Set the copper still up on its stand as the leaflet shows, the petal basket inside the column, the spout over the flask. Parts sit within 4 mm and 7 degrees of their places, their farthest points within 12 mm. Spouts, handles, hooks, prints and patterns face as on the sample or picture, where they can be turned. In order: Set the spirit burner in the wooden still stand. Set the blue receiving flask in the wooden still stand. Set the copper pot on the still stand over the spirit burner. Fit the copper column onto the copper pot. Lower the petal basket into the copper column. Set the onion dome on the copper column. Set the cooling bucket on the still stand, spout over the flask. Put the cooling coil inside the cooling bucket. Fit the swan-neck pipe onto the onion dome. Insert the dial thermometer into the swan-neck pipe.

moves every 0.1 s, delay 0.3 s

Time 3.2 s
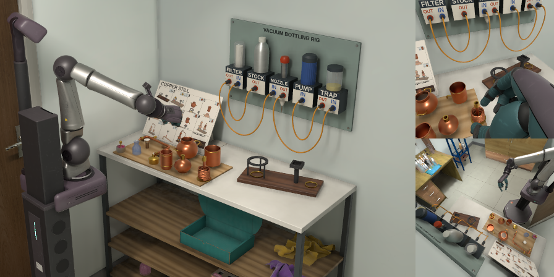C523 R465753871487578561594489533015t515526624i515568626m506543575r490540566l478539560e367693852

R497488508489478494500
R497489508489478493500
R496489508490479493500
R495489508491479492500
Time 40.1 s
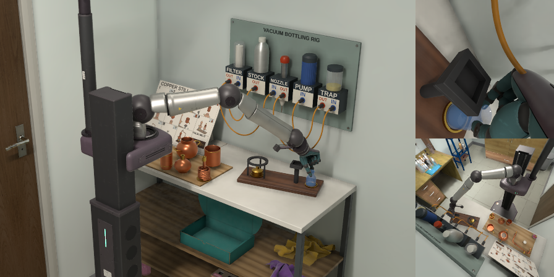C523 R618820888533594487537499593010t515529624i515563625m507545563r490542556l478542551e523720852

Rt501506499i501494499
Rt499500500i500499500
Rt500498500i500502500
Rt500496500i500504500
Rt500490500i500512500m500500502r500499502l500499501
Rt500479500i500523500m500499506r501497503l500499504
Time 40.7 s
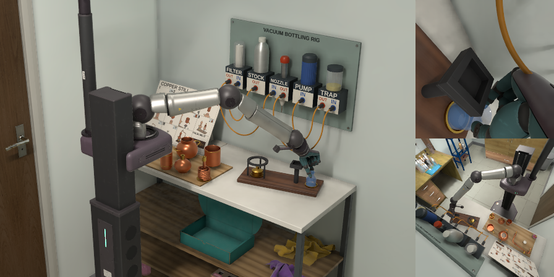C523 R618821888533594487537499593012t515527624i515564626m507545563r490542556l478542551e523720852

Rt500477500i500524499m499498507r500499506l500499503
Rt500484500i500516499m499499507r500499504l501499505
Rm500500505
Rr500500502l501499504
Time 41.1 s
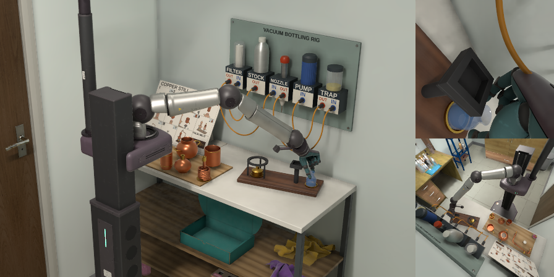C523 R618821888533594487537499593042t515507625i515587626m507543569r490540560l478540554e523720852

Rr500500502
Rr500500502
Rr500500502
Rr500500502
R498494500
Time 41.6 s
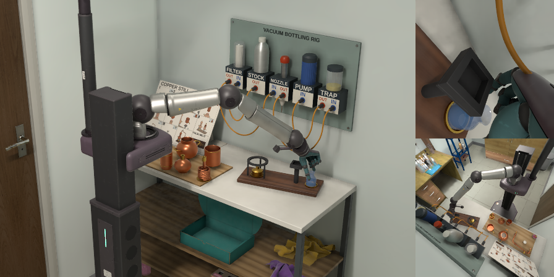C523 R618821888533594487537499593053t515500624i515593625m507543574r490540564l479539559e523720852

R499486500
R496474501
R490463504500498500500
R479458510500495500500e491456493
R464458517500490499500e488450489
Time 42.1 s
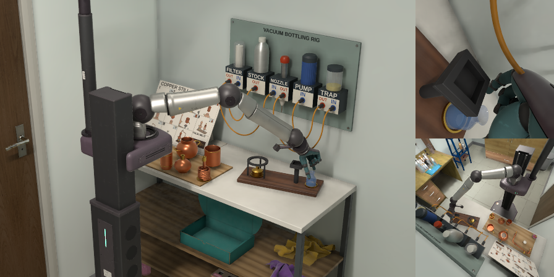C523 R618819888533594487537499593053t515500624i515593625m507543574r490540566l479539559e523719852

R452463523500487499500e486450487
R444470528500484499500e484454488
R439476531500483500500e484461489
R437481532500482500500e485467490
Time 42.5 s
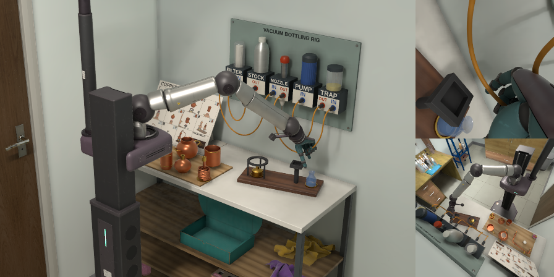C523 R610806892534593490531499595053t515500624i515593625m507543574r490540566l479539559e520706850

R437485532500482500500e486472491
R437487532500482500500e487476493
R436489532500482500500e488479494
R436490532500482500500e489482496
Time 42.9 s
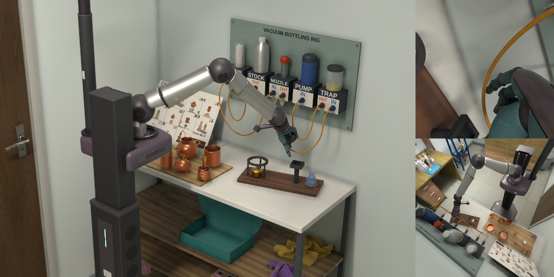C523 R589798904537593497510499600053t515500624i515593625m507543574r490540566l479539559e514689845

R436491532500482499500e490484499
R436492532500482499500e491487501
R436493532500483499500e491488504
R437494532500483500500e491488511
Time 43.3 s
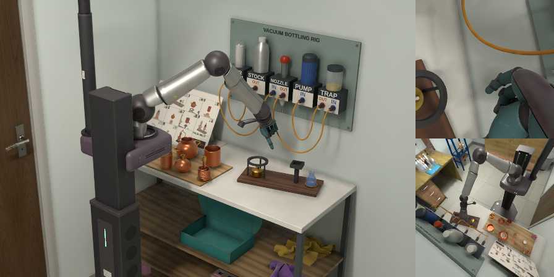C523 R568794915537593505489499599053t515500624i515593625m507543574r490540566l479539559e510682843

R436495532500482500500
R437495532500482500500
R437496532500482500500
R437497532500482500500
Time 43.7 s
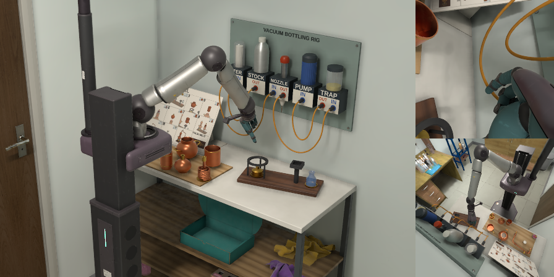C523 R547792926537592512470500595053t515500624i515593625m507543574r490540566l479539559e507678846

R437498532501483499500e497498517
R436498532501483499500e497500518
R436499531501483500500e498502521
R437500531500482500500e497503526
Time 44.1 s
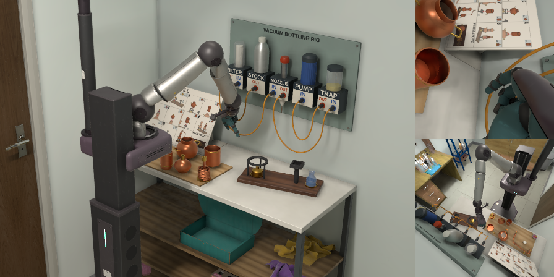C523 R529791936534592518453500588053t515500624i515593625m507543574r490540566l479539559e505676850

R437502532500482500500
R437505532500482499500
R438508532501483499500e493507539
R439511531501484500500e494511540
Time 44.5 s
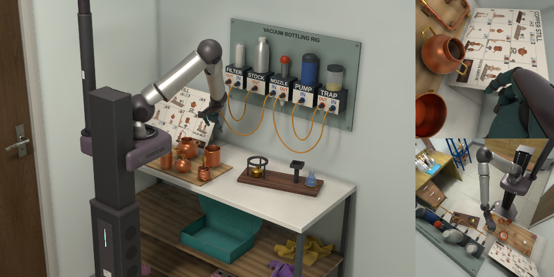C523 R508791947531592525437500577053t515500624i515593625m507543574r490540566l479539559e504676857

R445518528501486500500
R454525523500490500500
R468528515500494500500
R482527508
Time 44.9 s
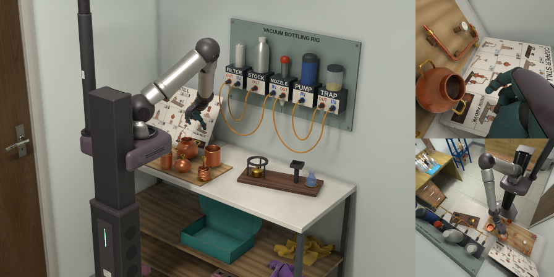C523 R488794959526592531423500564053t515500624i515593625m507543574r490540566l479539559e502678869

R492520502501499500500
R497512500
hold
R500501499
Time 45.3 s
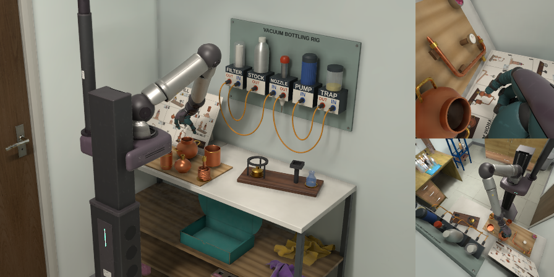C523 R477804964524592533418500558053t515500624i515593625m507543574r490540566l479539559e505688879

hold
hold
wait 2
R501499498
hold
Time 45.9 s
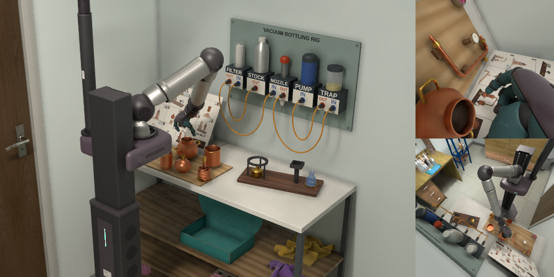C523 R477806964524591533418500558053t515500624i515593625m507543574r490540566l479539559e506690878

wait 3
R502505499
R503512500500501500500
R504520500
R502524500
